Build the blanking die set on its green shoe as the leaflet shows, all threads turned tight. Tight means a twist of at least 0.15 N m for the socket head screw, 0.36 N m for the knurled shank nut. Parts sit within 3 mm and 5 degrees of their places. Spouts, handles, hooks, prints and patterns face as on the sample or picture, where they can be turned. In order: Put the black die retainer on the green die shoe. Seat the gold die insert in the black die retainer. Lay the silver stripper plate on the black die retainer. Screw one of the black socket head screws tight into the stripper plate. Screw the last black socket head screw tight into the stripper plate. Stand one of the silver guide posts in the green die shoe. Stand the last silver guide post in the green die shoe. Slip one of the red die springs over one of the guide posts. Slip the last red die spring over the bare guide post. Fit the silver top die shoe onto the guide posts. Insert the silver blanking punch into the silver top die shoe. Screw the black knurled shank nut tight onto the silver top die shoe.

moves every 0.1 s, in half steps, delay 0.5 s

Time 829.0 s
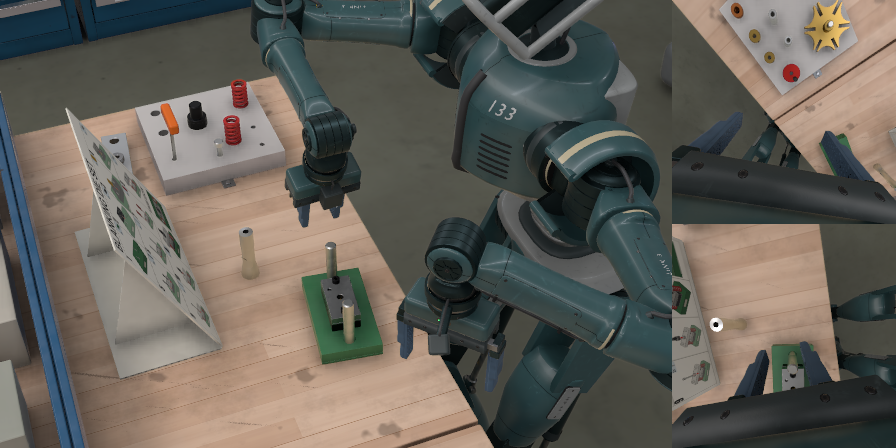C542 R482803588489597523593501537044e469745647 L530781483500600500412500548110e598751462

R454502591494504497500
R454502591494504497500
R454504589494502499500e557506577
R454504589494502499500e556504565
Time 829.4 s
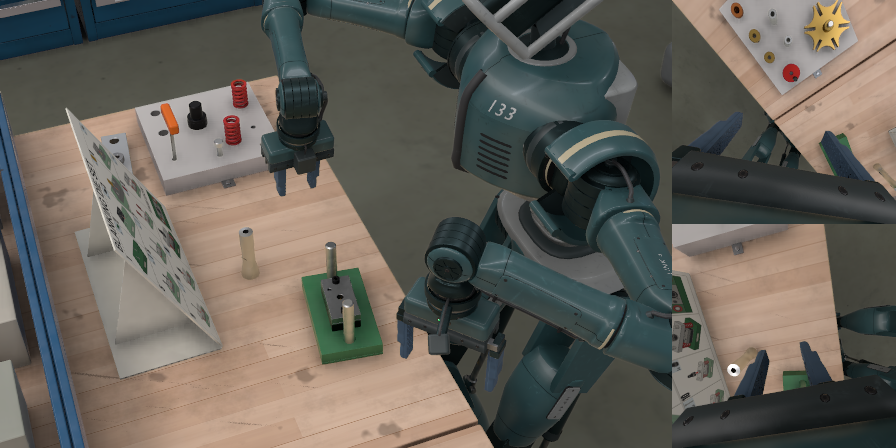C542 R473804607492598518594501535044e473747672 L530781483500600500412500548110e598751462

R454502589494504499500e556508559
R454502591494504497500e551508548
R454502591494502497500
R454504589494502499500
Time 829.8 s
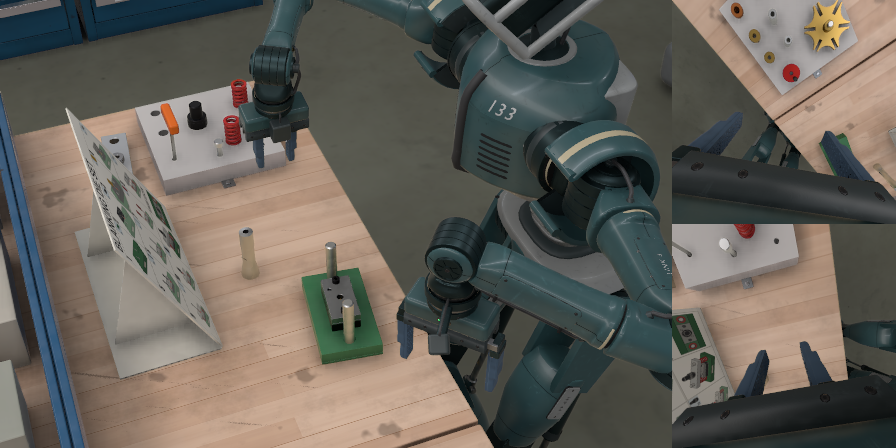C542 R462804629495599512595501532044e487750697 L530781483500600500412500548110e598751462

R454504589494504499500
R457508580494504499500
R464514568496502498500
R476520546498500498500
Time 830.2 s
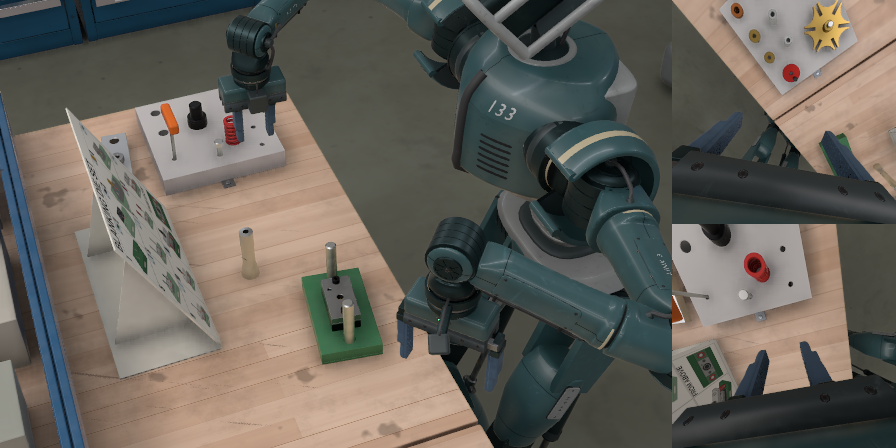C542 R453805647497600507595501530044e496751705 L530781483500600500412500548110e597751462

R486522525498500500500
R495516511
hold
hold
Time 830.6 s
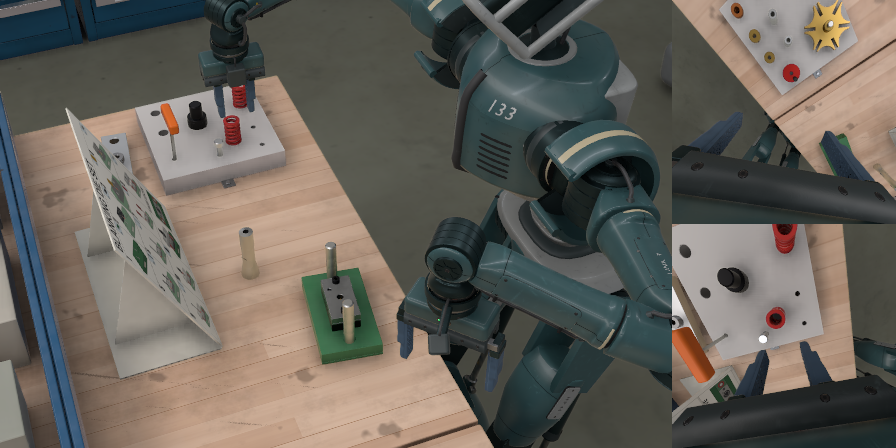C542 R444806665499600501596501528044e503753711 L530781483500600500412500548110e598751462

hold
R500500500
hold
hold
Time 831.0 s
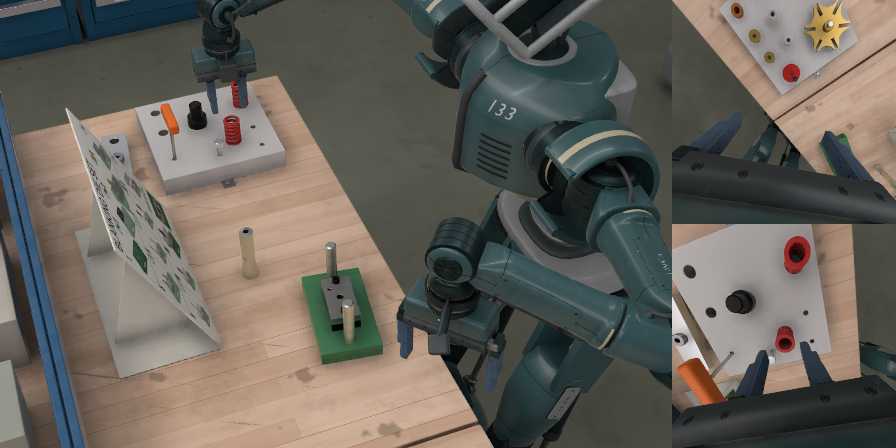C542 R440810672499600500596501528044e504754712 L530781483500600500412500548110e598751462

R502516500500500498500
R504532500
R502542500
R502544500
R500540500
R500532500
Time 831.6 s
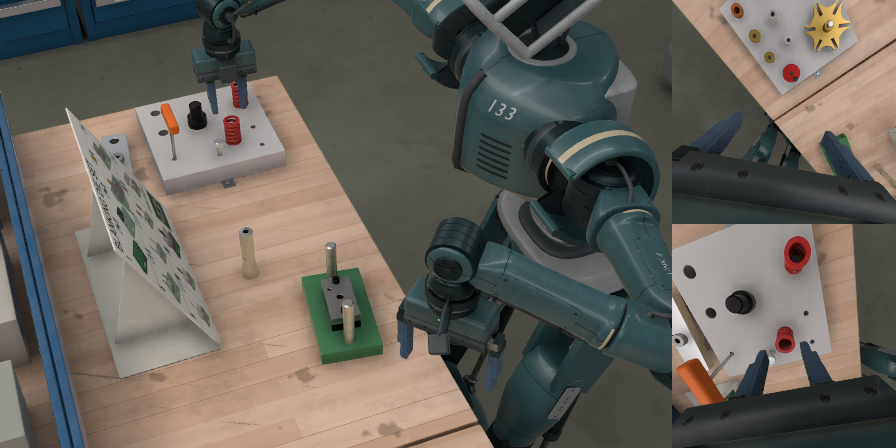C542 R440810672499600500596501528044e504754712 L530781483500600500412500548110e598751462

R500518500
hold
hold
R500498500500502500496
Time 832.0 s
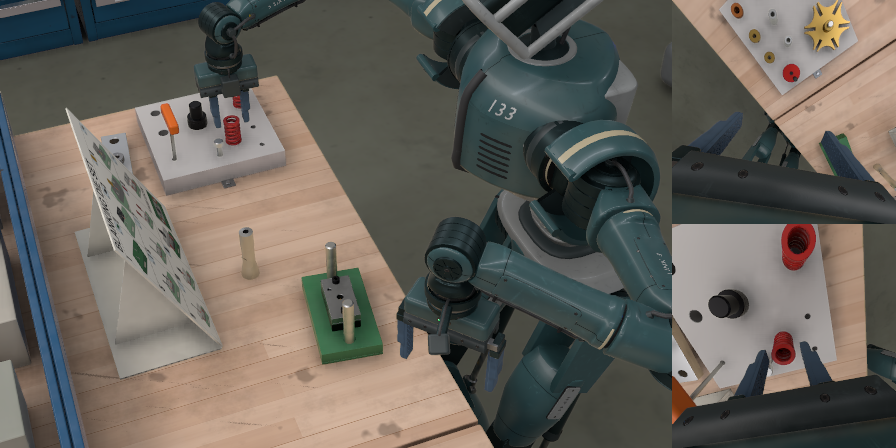C542 R441820672500600500596500528044e504755711 L530781483500600500412500548110e598751462

hold
hold
hold
hold
hold
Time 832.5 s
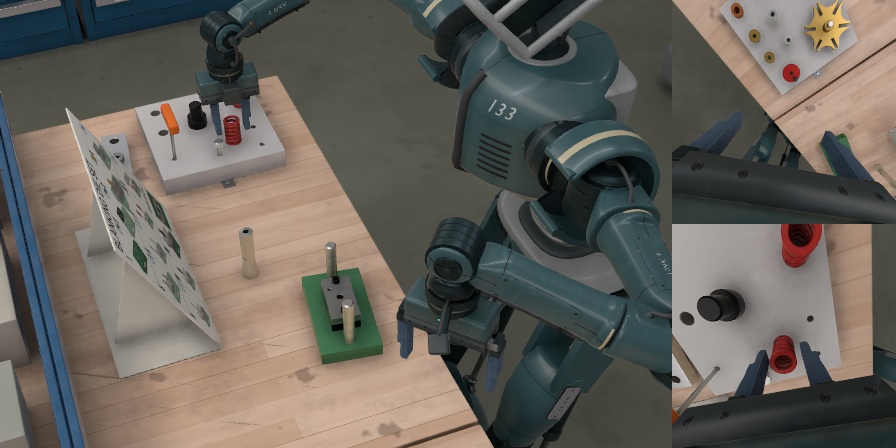C542 R441823672500600500596500528044e504756711 L530781483500600500412500548110e598751462

R500500500500500500496
hold
R500500500500500500496
hold
R500500500500500500496
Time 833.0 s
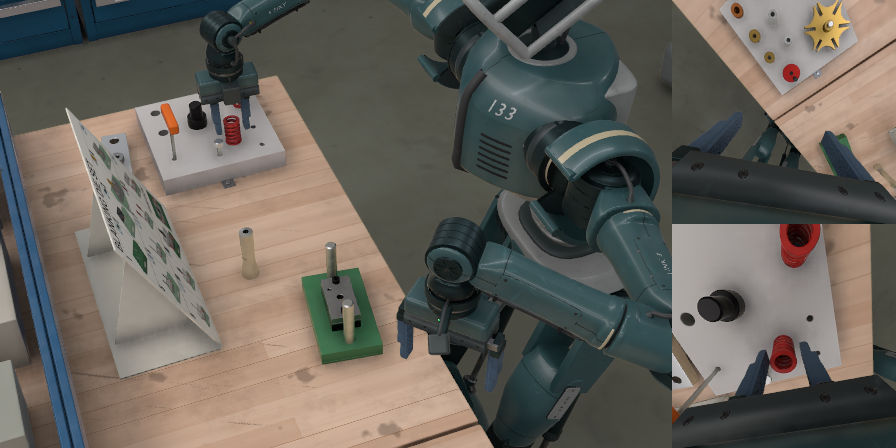C542 R441822672500600500596500527040e504755711 L530781483500600500412500548110e598751462

hold
hold
hold
R500486498500500500496
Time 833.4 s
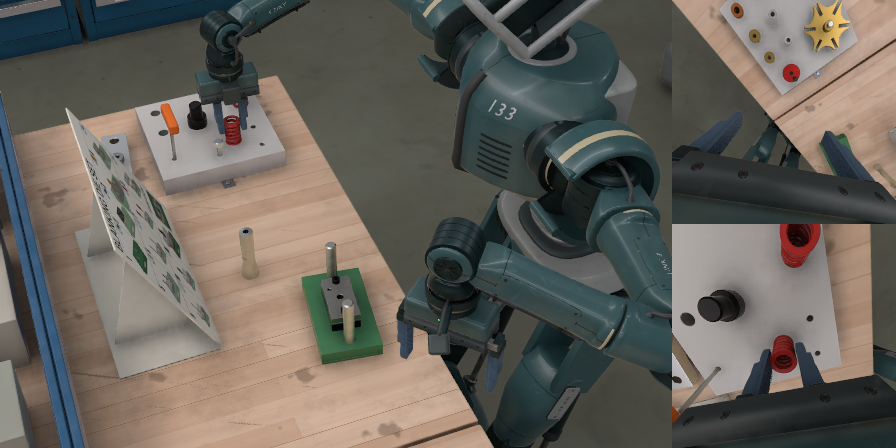C542 R441822672500600500596500527031e504755711 L530781483500600500412500548110e598751462

R503470494
R510456475
R520452452
R530460429
R536472414500502498500e476488482 Le500500502
R540480408
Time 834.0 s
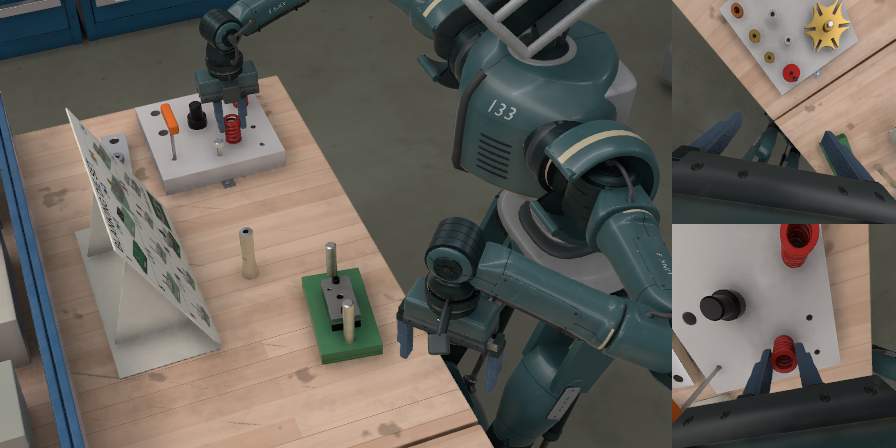C542 R441821672500600500596500527030e504755711 L530781483500600500412500548110e598751462

R539482404500502500500
R542484406500502500500
R542484406
R540484406498502498500
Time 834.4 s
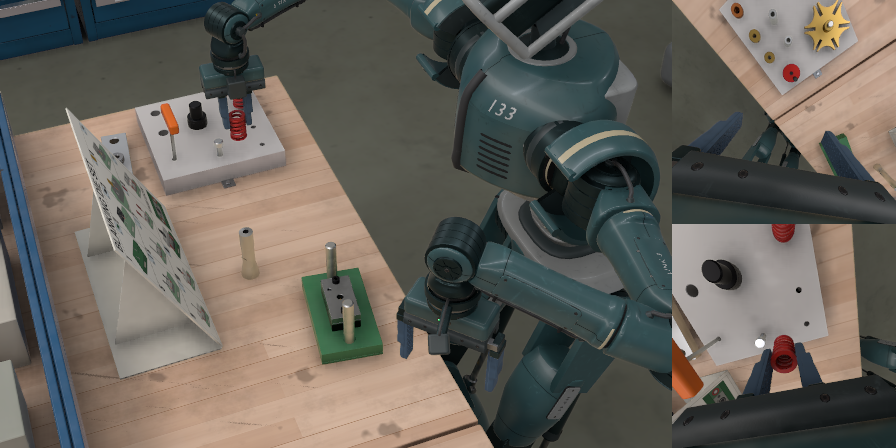C542 R446812660500600500596500527030e502754710 L530781483500600500412500548110e598751462

R539484404498504498500e453486450
R540484406e452482442
R540484406500502500500
R542484406500502500500
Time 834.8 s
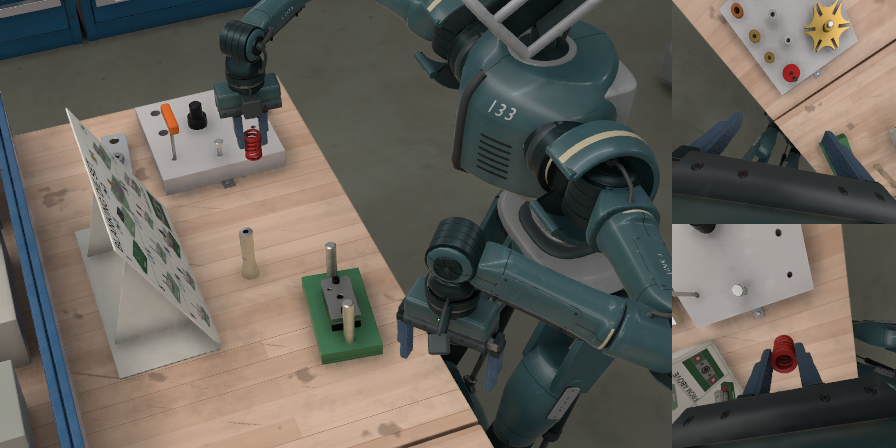C542 R454808640500600501597500525030e495752704 L530781483500600500412500548110e597751462

R542484406
R540484406498502500500
R540484406
R540484406500504500500e471480406
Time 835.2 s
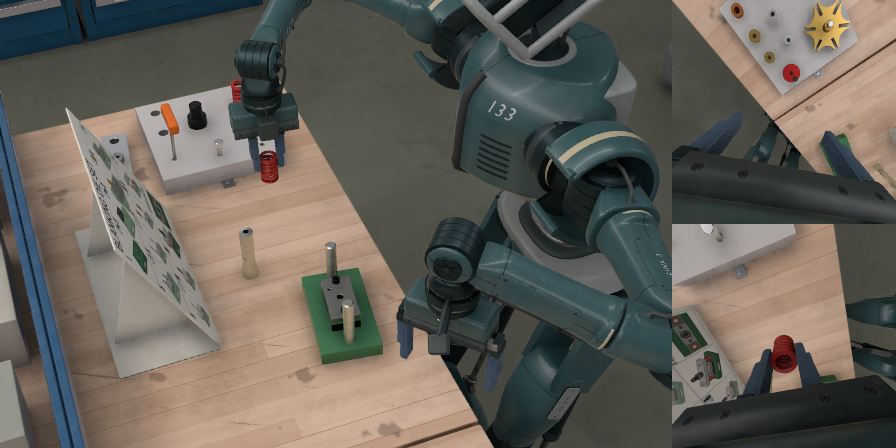C542 R462805620500600500597500523030e484750693 L530781483500600500412500548110e597751462

R540484406e477480404
R540488406e485484399
R539490404498502500500
R539492404
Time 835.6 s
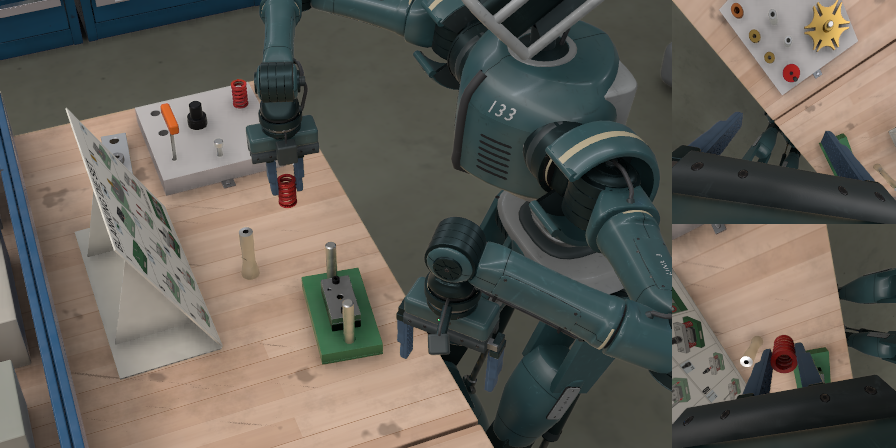C542 R471801599500600500598500522030e475747676 L530781483500600500412500548110e597751462

R541494404498502500500 L500500500
R542496406500502500500
R540498408500502500500
R534504416
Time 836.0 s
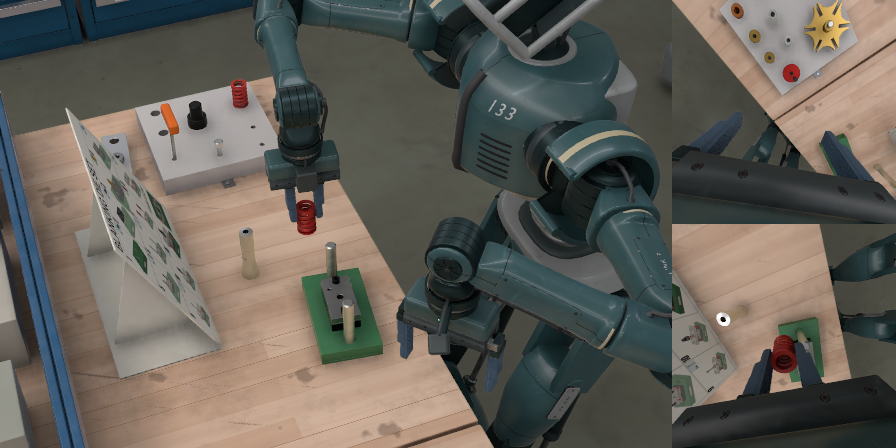C542 R480799578500600501598500520030e469744655 L530781483500600500412500548110e598751462

R530510431498502500500
R520516454
R510518475
R503514492
